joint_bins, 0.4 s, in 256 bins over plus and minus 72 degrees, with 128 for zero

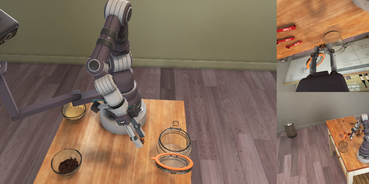R joints -1 16 -40 128 -43 34 110, 218 -20 131, 21 35 -91, -85 52 0, 25. Camera 637 -172 647, -73 27 -62, 35 94 -2

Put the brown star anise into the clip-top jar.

105 129 145 119 141 132 137 64
